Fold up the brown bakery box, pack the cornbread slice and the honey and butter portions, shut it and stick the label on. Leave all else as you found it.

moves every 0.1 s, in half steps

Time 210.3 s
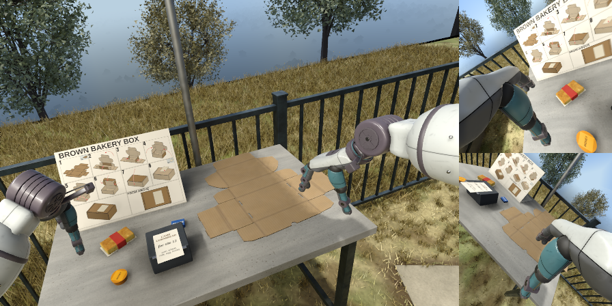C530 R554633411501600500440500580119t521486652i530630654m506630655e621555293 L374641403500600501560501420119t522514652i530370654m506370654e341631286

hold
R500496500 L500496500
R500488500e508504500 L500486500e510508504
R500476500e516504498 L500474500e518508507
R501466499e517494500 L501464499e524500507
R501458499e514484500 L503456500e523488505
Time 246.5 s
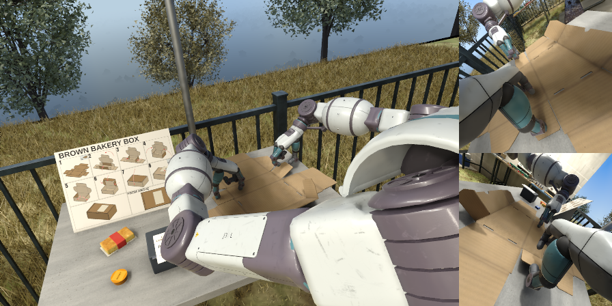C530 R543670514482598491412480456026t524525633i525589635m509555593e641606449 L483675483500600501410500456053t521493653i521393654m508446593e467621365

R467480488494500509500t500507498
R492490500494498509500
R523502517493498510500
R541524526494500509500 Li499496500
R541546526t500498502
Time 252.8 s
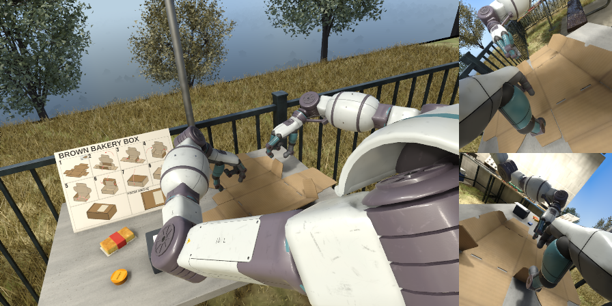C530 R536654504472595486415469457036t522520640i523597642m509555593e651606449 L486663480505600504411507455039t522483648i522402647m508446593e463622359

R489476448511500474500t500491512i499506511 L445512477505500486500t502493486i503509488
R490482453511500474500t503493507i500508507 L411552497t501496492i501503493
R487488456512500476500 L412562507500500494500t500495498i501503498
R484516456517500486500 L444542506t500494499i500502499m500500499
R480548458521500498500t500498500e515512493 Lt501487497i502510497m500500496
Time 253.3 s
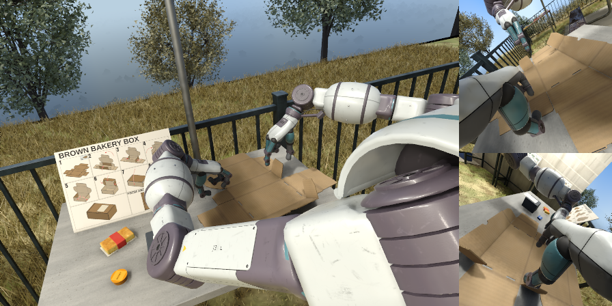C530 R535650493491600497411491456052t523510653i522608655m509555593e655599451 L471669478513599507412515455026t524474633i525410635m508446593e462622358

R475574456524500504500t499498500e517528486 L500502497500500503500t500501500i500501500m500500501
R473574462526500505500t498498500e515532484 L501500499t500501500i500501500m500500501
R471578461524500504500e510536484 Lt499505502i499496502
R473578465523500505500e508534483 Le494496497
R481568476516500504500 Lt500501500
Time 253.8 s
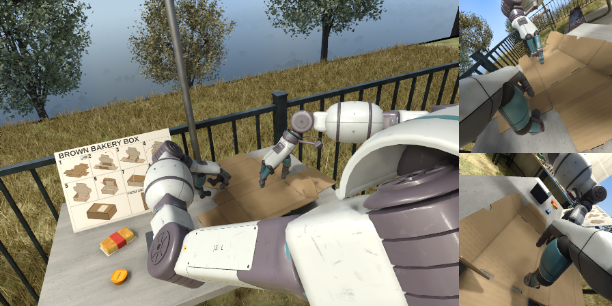C530 R527669483489597520411499455054t521508653i522608655m509555593e658606448 L470670478512599506412514455022t524472634i525412635m508446593e461621358

R494560489
R501556499
R501552501
R503550503
Rt502501501
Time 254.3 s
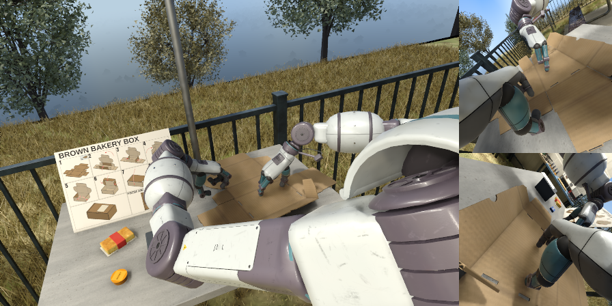C530 R526676481488596524411500455055t519507653i520608654m509555593e657610445 L471669477512599507412514455023t524472633i525412635m508446593e461620358

hold
Rt505502501
hold
hold
Rt506503501i502501501 L496504510
Rt507503501i503501501 L493506513
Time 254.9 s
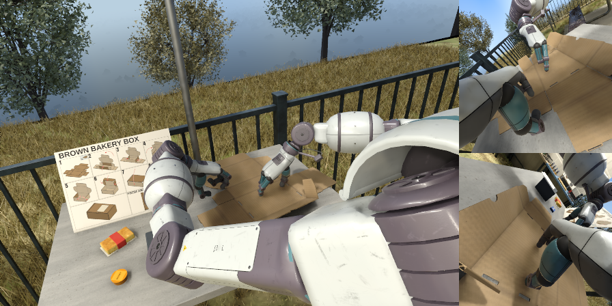C530 R526676481488596524411500455055t518507653i520608654m509555593e658610446 L470670477512599507412514455023t524472633i525412635m508446593e461621358

L493508513
Rt507503501 L494506511
hold
Rt508503501i503501500
Rt508504501
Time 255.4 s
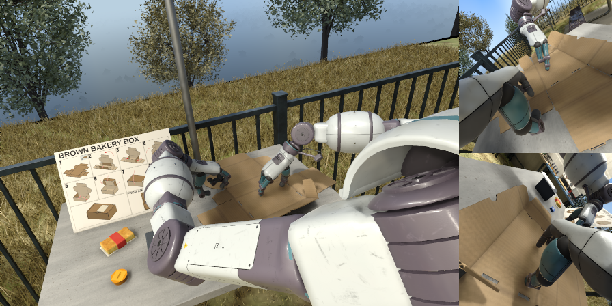C530 R526676481488596524411500455054t520507653i521608655m509555593e658610446 L470670478512599507412514455023t524472633i525412635m508446593e462620359

L496512507
Rt508504501 L496524507
L496540507
Ri502500501 L496550507
Rt508504500 L500546508
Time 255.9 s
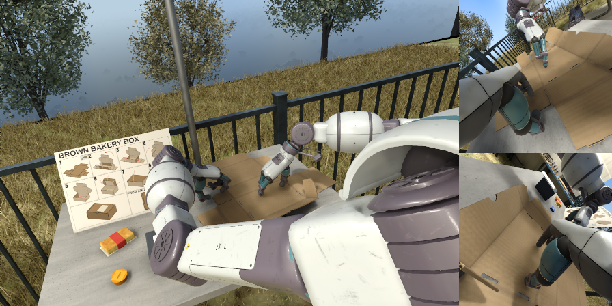C530 R526675482488596524411501455054t520507653i522609654m509555593e657610446 L469676478512599507412514455023t524472633i525412635m508446593e463622360

Rt509504500 L507530513
L514512514
L516504515
Rt509504501i502499501 L514506514
hold
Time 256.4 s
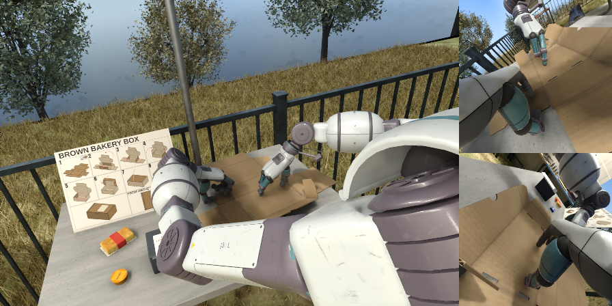C530 R526675482488596524411500454054t521507653i522609655m509555593e658610446 L473679480512599507412514455023t524472633i525412635m508446593e466623361

hold
hold
Rt509505501
hold
hold
Ri501499500 L499508504
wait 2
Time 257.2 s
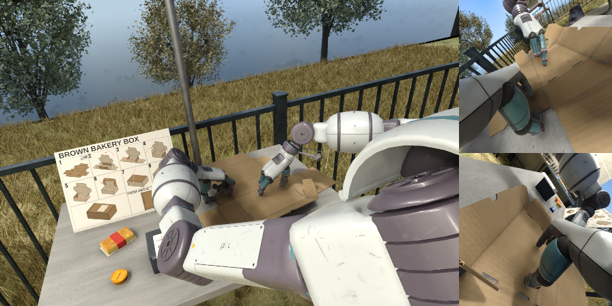C530 R526675482488596524411500454054t521507653i521609655m509555593e657610446 L474679480512599507412514455023t524472633i525412635m508446593e466623361

Rt510505502
Rt510506502 L499508507
hold
R503550503t508502501 L501504507
Rt503504500i501494501m500500499 L504498510
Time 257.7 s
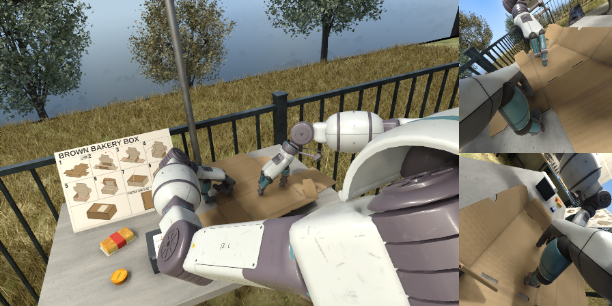C530 R526675481489596524411501454054t521507654i521608654m509555593e657610446 L474679480512599507412514455023t524472633i525412635m508446593e466623361

Rt501511499i501487500m500499496 L506492511
Rt502519499i502480500 L504488510
Rm500500496 L503480508500500497500
Rt503516500i503485500m500500496 L506472511501500493500
Rt503512500i502490500m500500496 L510470513504500490500
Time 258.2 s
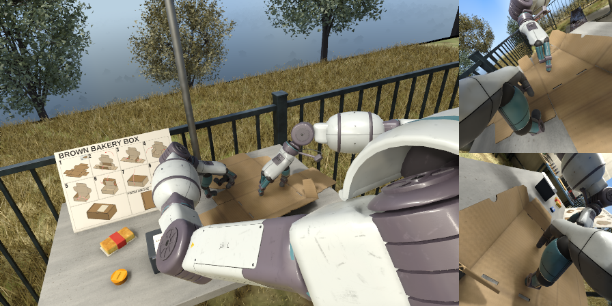C530 R526676481488596524411500455054t519507653i520606655m509554588e658610446 L476673481514599508412516455023t524472633i525412635m508446593e465622361

Rt503508500i502494500m500500496 L516472515504500490500
Rt503507500i502496500m500500496 L520476517504500490500
Rt503506501i502497501m500500496 L521478518503500491500
Rt503505501i502498501m500501498 L500486506503500491500
Rt503504501i502499501m500501501 L469492492503500489500
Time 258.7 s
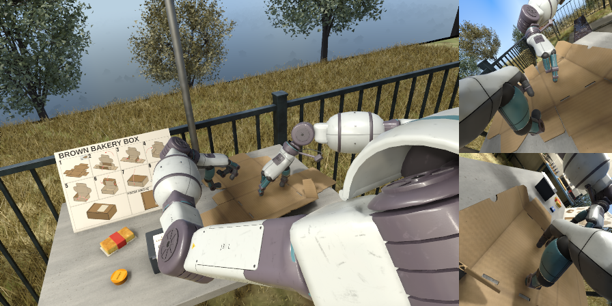C530 R526676481488596524411500455054t518507653i520607654m509555582e658610446 L480664483522597512414525456023t524472633i525412635m508446593e466623362

Rm500500504 L449518484503500491500e484498482
Rt503502500m500500505 L452546484501500493500e490502487
Ri502500500 L470568493
Rm500500503 L489574503
Rm500500503 L500556508
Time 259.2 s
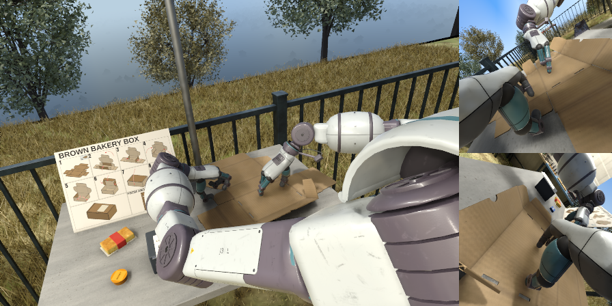C530 R526676481488596524411500455054t518506652i520607654m509555588e658611446 L473676479526596513415529457023t524472633i525412635m508446593e465624360

hold
Rt503502501m500500502 L497508506
hold
hold
Rm500500501
L503510508
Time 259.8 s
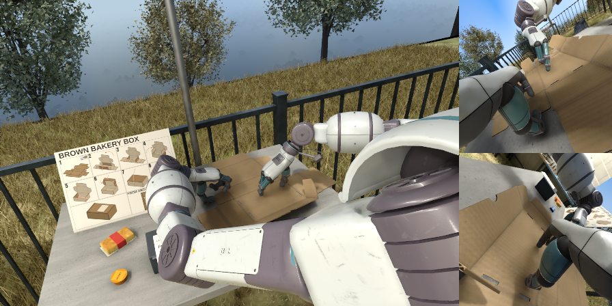C530 R526676481488596524411500455054t518506652i520607654m509554590e658610446 L473677479526596513415529457023t524472633i525412635m508446593e466625360

L514510514499500501500
L524514518497500503500
L529516519497500506500
L526508520500500500500
L519480515505500486500
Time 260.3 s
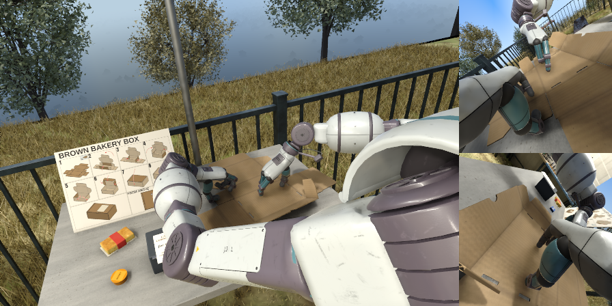C530 R526676481488596524411500455054t518506652i520607654m509554591e658610446 L478678482523596513414527457023t524472633i525412635m508446593e468626362

L516460515511500474500
L519454518514500472500
L533464524511500474500
L547476529
L554492533499500499500
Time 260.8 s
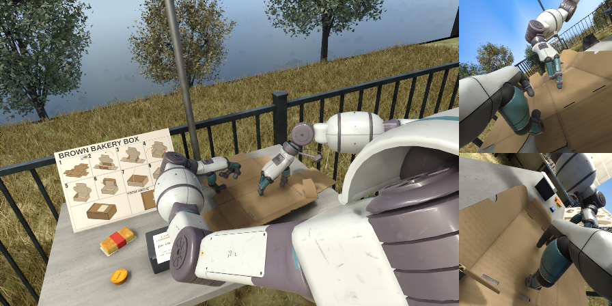C530 R526676481488596524411500455054t518506652i520607654m509554591e658610446 L486666486541589521421546460023t524472633i525412635m508446593e471628363

L557510536493500513500e512494520
L556528535489500523500
L548544531488500527500
L537546525489500523500
L519532515493500513500
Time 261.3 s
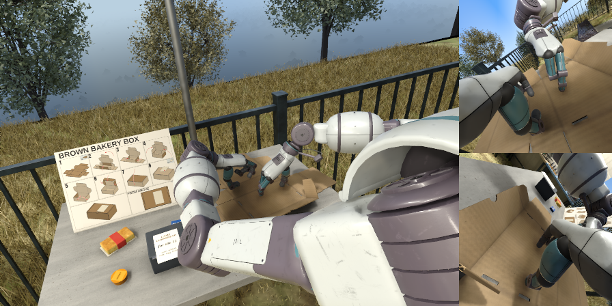C530 R526676481488596524411500455054t518506652i520607654m509554591e658610446 L499672492525596513414529457023t524472633i525412635m508446593e475626369

hold
hold
hold
L489484503
L477464497
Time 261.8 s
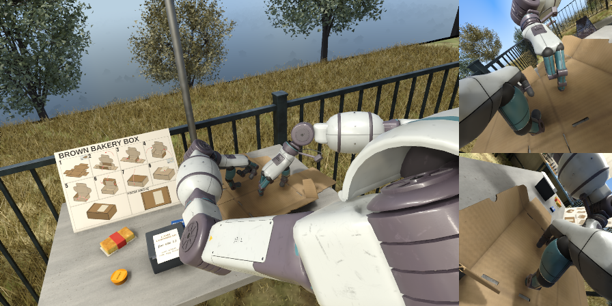C530 R526676481488596524411500455054t518506652i520607654m509554591e658610446 L500672492524596513414527457023t524472633i525412635m508446593e475626369

L452466484497500503500
L432492473494500506500
L418504467493500510500
L418506467493500510500
L418508467493500510500e462480474
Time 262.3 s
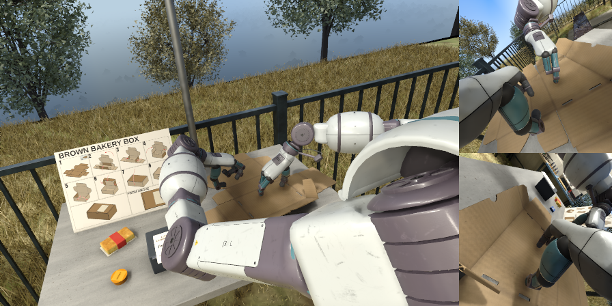C530 R526676481488596524411500455054t518506652i520607654m509554591e658610446 L483667484517598510413520456023t524472633i525412635m508446593e467623363

L422514468494500509500e464482476
L436534477494500506500
L456560485496500504500
L476570496
L492560503
